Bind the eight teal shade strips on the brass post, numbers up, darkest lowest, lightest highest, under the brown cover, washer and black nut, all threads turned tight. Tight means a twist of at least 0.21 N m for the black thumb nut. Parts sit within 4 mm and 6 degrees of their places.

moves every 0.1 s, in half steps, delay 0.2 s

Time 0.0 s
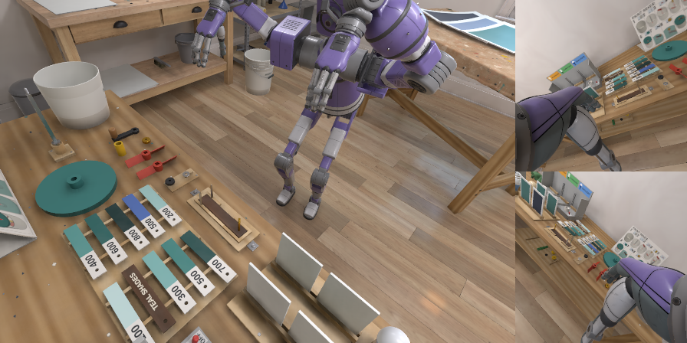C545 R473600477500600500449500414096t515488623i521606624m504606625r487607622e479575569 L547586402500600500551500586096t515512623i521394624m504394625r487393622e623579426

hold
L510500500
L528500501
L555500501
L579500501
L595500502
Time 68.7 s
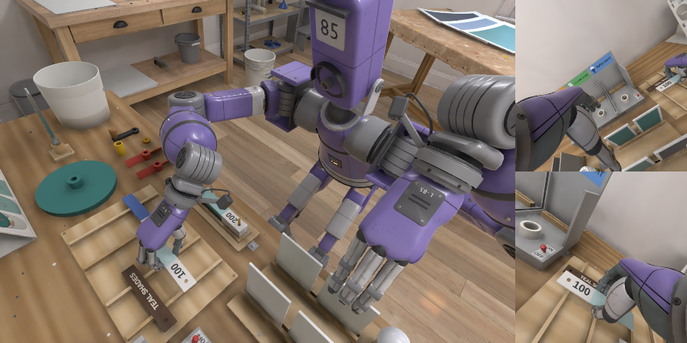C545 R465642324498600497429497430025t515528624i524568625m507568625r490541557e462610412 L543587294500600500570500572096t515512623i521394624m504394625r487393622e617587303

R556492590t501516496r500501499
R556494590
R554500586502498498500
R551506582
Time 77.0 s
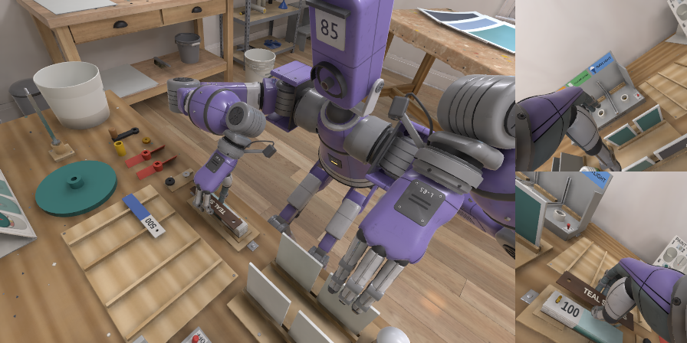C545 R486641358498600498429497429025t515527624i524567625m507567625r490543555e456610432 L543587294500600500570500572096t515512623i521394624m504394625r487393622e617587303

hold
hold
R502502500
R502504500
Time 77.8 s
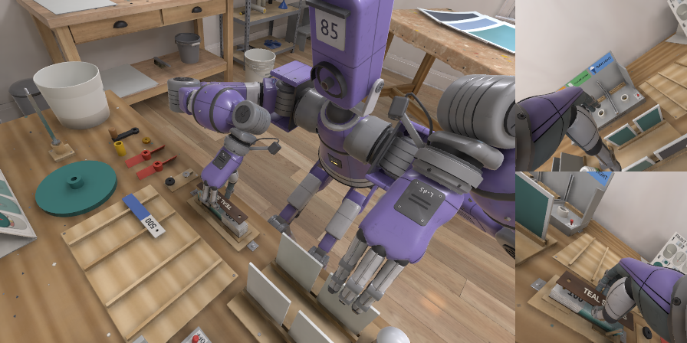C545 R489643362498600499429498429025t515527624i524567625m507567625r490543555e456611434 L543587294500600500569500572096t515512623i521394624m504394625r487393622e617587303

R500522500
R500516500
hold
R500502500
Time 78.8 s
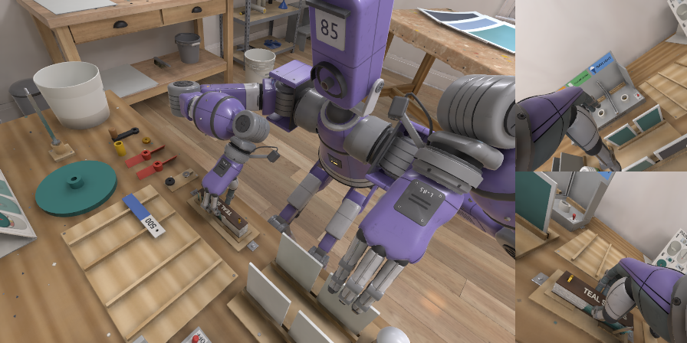C545 R489649362498600499429498429025t515527624i524567625m507567625r490543555e456615434 L543587294500600500569500572096t515512623i521394624m504394625r487393622e617587303

R500480500t500499500i500503500m500503500
R500464500t500498500i500503500m500503500
R500460500t500494500i500505500m500505500r500499504
R500464500r500499505e500472500
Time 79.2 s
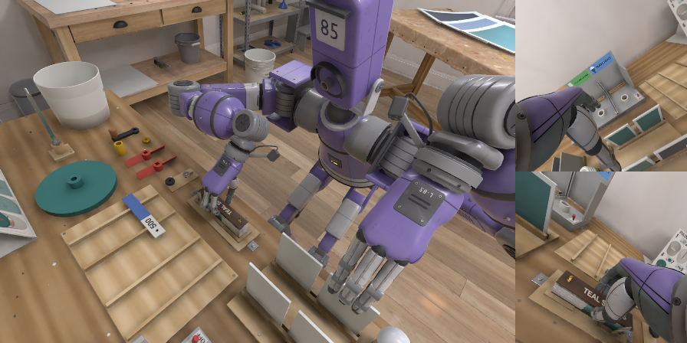C545 R489647362498600499429498429030t514525625i524569625m507569625r490543555e456614434 L543587294500600500569500572096t515512623i521394624m504394625r487393622e617587303

R500480500r500500507e500482502
R500492500r500499506
Rt501500500r500499505
Rr500498503
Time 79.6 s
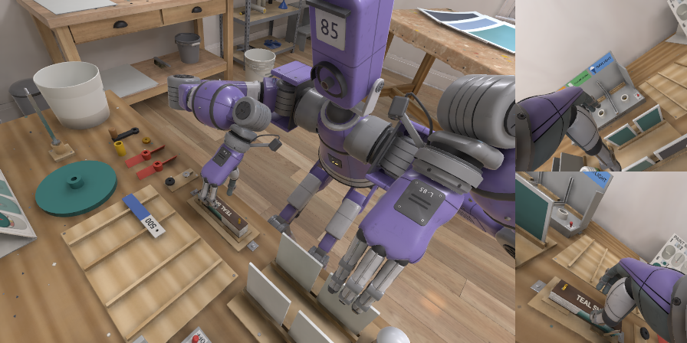C545 R489640362498600499430498429040t514519625i524574625m507574625r490542560e456609434 L543586294500600500570500572096t515512623i521394624m504394625r487393622e617587303

Rr500499502
Rt500497500i499505501m499496498
Rt500487502i497515502m498483487
Rt500476501i496522501m499471467
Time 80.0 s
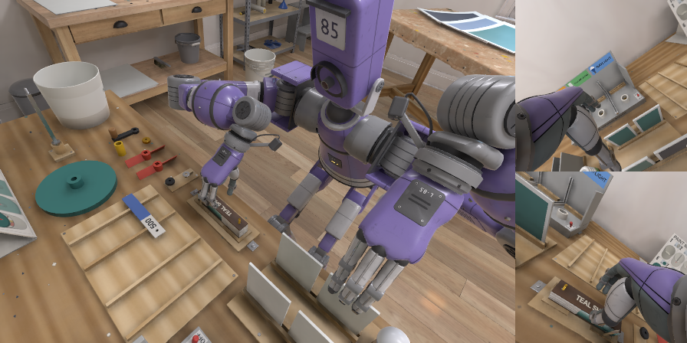C545 R489640362498600499429498429040t515519624i524574625m507574625r490540566e456609434 L543587294500600500569500572096t515512623i521394624m504394625r487393622e617587303

Rt500473498i493525497m500475458
Rt500481496i494517496m501487464
Rt500490497m501497484
Rt500496499m501499494
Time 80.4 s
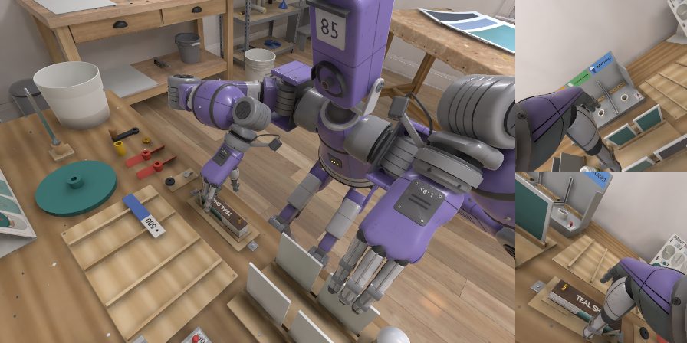C545 R489640362498600499429498429063t515494625i518600626m505545588r490540566e456609434 L543587294500600500569500572096t515512623i521394624m504394625r487393622e617587303

Rm500500497
hold
hold
R493500507t500504501i500490502m500500499
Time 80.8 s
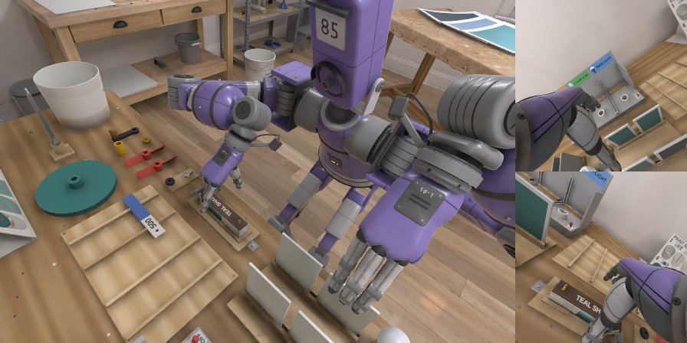C545 R489640362498600499429498429072t515488623i515605624m506543576r490540566e456609434 L543587294500600500569500572096t515512623i521394624m504394625r487393622e617587303

R485500516500504500500t500509502i500484501
R477502527500514500500t500511501i500483495e496490534
R470502535500524500500t500512500i500487490e497482540
R462500544500530500500t500510496i501488484e498486546
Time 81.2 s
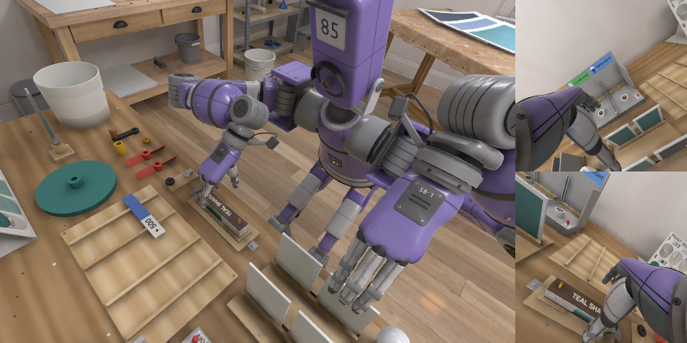C545 R486640365498600499426498433056t515496625i515589624m506544574r490540566e456608438 L543587294500600500570500572096t515512623i521394624m504394625r487393622e617587303

R457500552500532498500t500510490i501489488e501486557
R454504557500534498500t500512483i501490493e504486561
R454506555500534500500t500510486i500498498e505494558
R454510557500536500500t501512491i500496500e507502554
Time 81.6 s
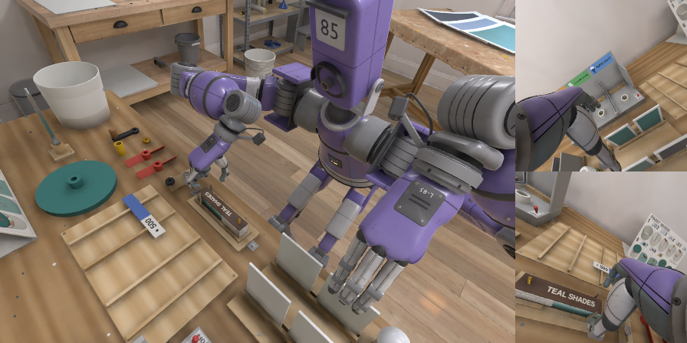C545 R478640374499600499414498449037t516508619i516576609m506544574r490540566e456606446 L543587294500600500570500572096t515512623i521394624m504394625r487393622e617587303

R458516556502536500500t499500500i500498499
R460522556502536500500t500502501i501494498m500500498r500500499
R460528554500536498500t500503499i500498500m501500500r500500501
R463534553500534498500t501502498m500500501r500500501
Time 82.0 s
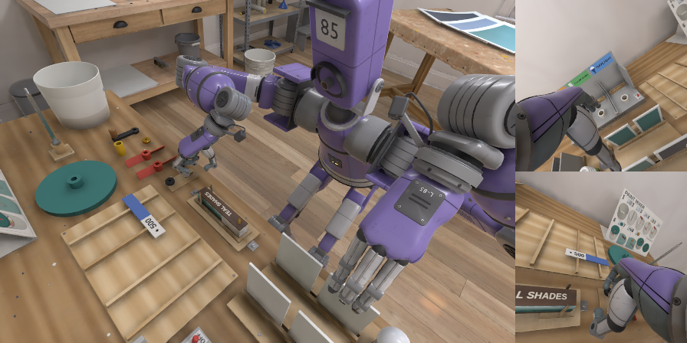C545 R469643387499600499403499474025t516518608i517572608m506544574r490540566e458606458 L543587294500600500570500572096t515512623i521394624m504394625r487393622e617587303

R466536547502534500500t501501498i500501501m500500501r500500501
R474538536502532500500t501501499
R484538524500530500500t500503499i500496499m500500498r500500498
R494530511500524500500t500501500i500501500m500500499r500500499
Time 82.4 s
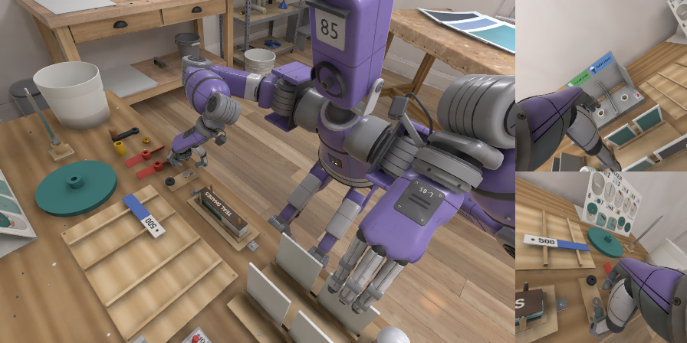C545 R461650398500600500400500500022t516520607i517570608m506543575r490540567e460610468 L543587294500600500569500572096t515512623i521394624m504394625r487393622e617587303

R500522502500518500500t500502500i500501500m500500501
R500512498m500500501r500500501
hold
hold
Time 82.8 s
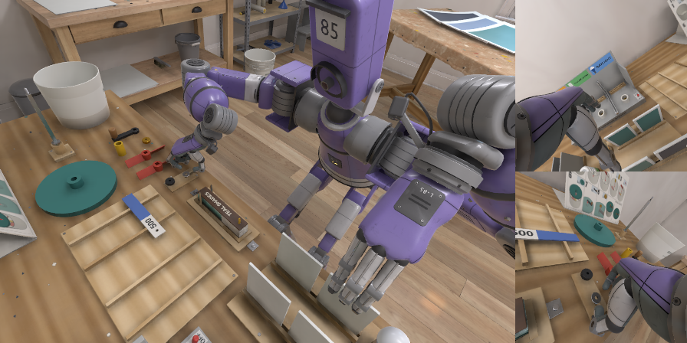C545 R459657400500600499401500517019t517523606i517570608m506543574r490540566e459613467 L543587294500600500569500572096t515512623i521394624m504394625r487393622e617587303

hold
R496506499
R492514499
R494518499
R498516500
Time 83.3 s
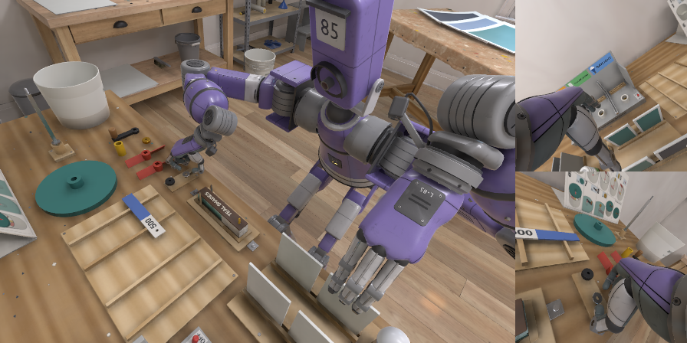C545 R459657400500600499401500516019t517523606i517570608m506544574r490540566e459613467 L543587294500600500569500572096t515512623i521394624m504394625r487393622e617587303

R500510500
R502506500
hold
hold
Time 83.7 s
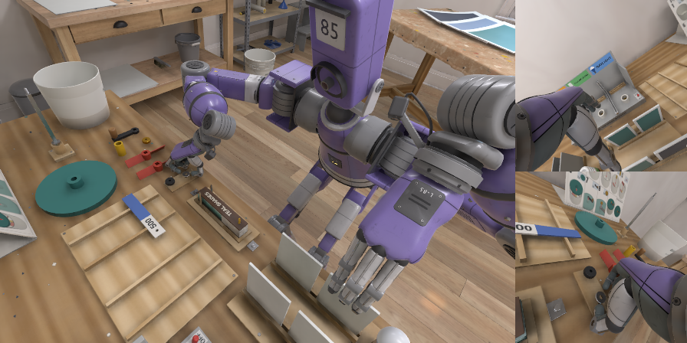C545 R458660399500600500401500516019t517523606i517570608m506544574r490540566e459614467 L543587294500600500569500572096t515512623i521394624m504394625r487393622e617587303

hold
Rt501505500i501495500
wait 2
Rt500502500i500495500
Rt500501500i500495500
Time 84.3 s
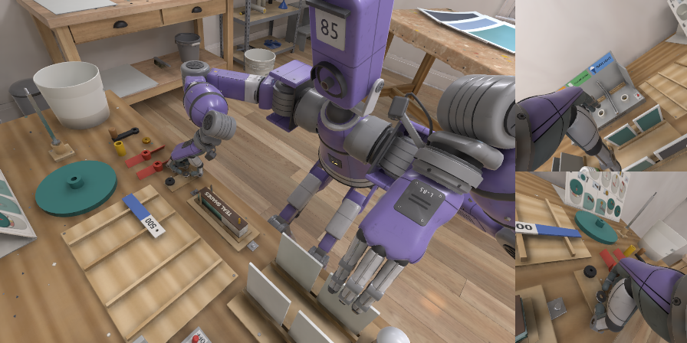C545 R458661399500600499401500516014t517526606i518567608m506544574r490540566e459614467 L543587294500600500569500572096t515512623i521394624m504394625r487393622e617587303

Rt500502500i500495500
Rt500503500i500495500
Rt500504500i500497500
Rt500501499i500498499r500500499
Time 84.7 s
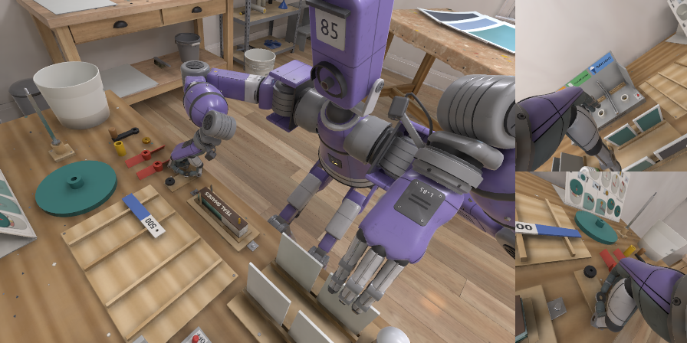C545 R458661399500600499401500516009t517529607i518562608m506543574r490540566e459614467 L543587294500600500569500572096t515512623i521394624m504394625r487393622e617587303

Rt501503498i501496498m500500497r500500497
R500492500
R500474500500498500500t501504499i501495498m500500497r500500497
R503448496500492500500t500503499m500500497r500500497
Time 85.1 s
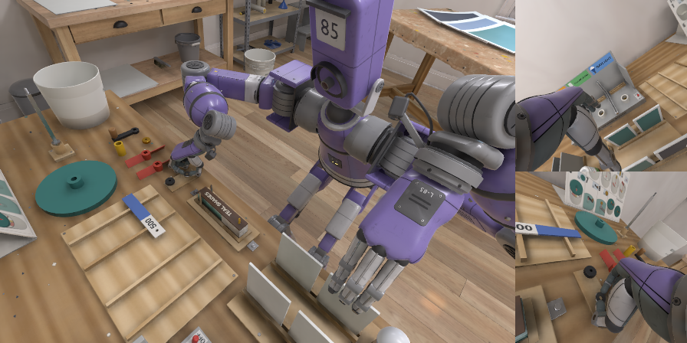C545 R458660399500600499401500516007t517530606i518561608m506543574r490540565e459614467 L543587294500600500569500572096t515512623i521394624m504394625r487393622e617587303

R508422491500484500500m500500497e500466500
R523424471502476500500t500504498m500500497r500500497e496448477 Le502500500
R548446443500472500500e489438443 Le500500500
R564476423500472498500m500500497r500501497e489442421
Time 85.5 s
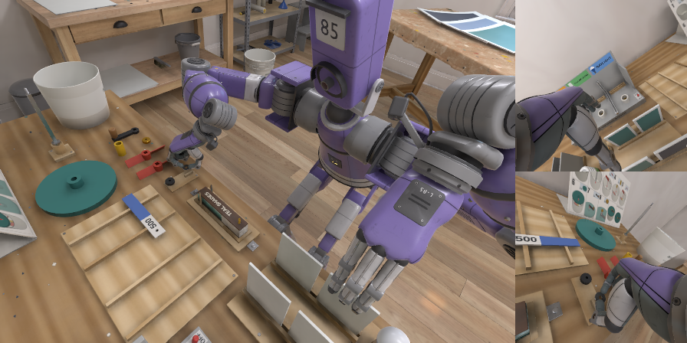C545 R460647398500600499400500508006t518531607i518560608m506544569r490540561e459607465 L543587294500600500569500572096t515512623i521394624m504394625r487393622e617587303

R571492417500472498500e495442406
R571500417500472500500e502448401
R570502419500472500500m500501497r500501498e506464402
R573502417500470500500e508478402
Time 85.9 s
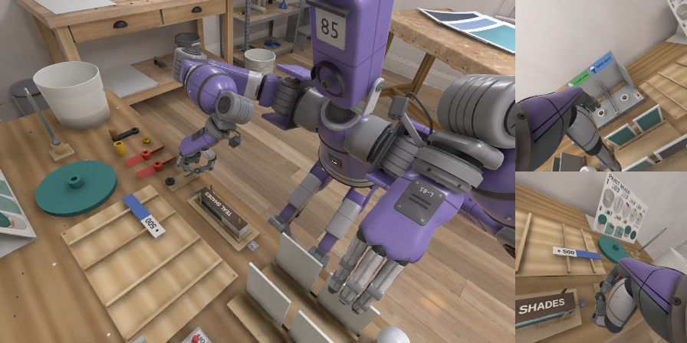C545 R474643381500600500401500486006t518531607i518560608m506544566r490541558e458594445 L543587294500600500569500572096t515512623i521394624m504394625r487393622e617587303

R571502417498470500500e516488403
R568502418498472500500m500501499r500501499e521490408
R568506420500474498500
R556508434500476498500
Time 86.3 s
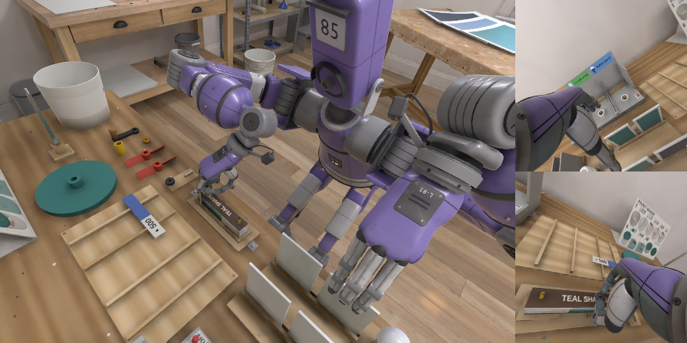C545 R487643366499600500405499467007t518531607i518560608m506545563r490542556e460591429 L543587294500600500569500572096t515512623i521394624m504394625r487393622e617587303

R538510454498480500500
R522508475498488500500
hold
R500500498
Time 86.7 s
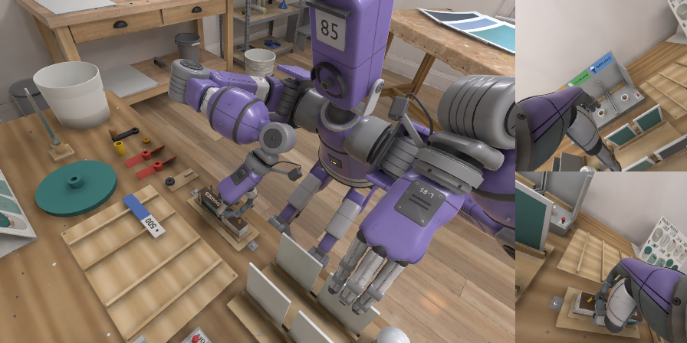C545 R500644351500600501413500451007t518531607i518560608m506545563r490543556e465591413 L543587294500600500569500572096t515512623i521394624m504394625r487393622e617587303

R498500500498500500500
hold
hold
R500502500
